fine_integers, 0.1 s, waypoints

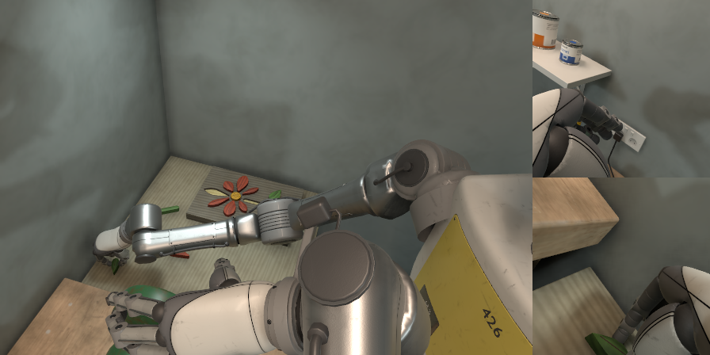R 732 -484 20, 1 -14 -99, 100 -8 3, 7, tips 16 33 134, 17 65 135, 7 48 76, -11 44 67. L 512 -24 629, 34 -72 -60, -91 -42 0, 104, tips 9 10 133, 25 -112 135, 6 -113 135, -11 -113 131. Camera 475 233 1039, -15 -71 -69, -99 13 9
73197,-48433,2042,22300,20451,-1293,703,1567,3295,13397,1748,6469,13528,698,4767,7583,-1066,4373,6699,51169,-2377,62911,20674,-13111,10264,10370,877,987,13311,2492,-11248,13484,649,-11252,13532,-1139,-11325,13128

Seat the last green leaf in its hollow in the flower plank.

72128,-48228,8050,22389,20408,-1261,0,1635,4313,13124,1857,5369,13226,707,4782,6996,-1067,4503,6098,51170,-2373,62910,20665,-13111,10280,10370,878,986,13311,2493,-11249,13484,649,-11251,13532,-1139,-11325,13128
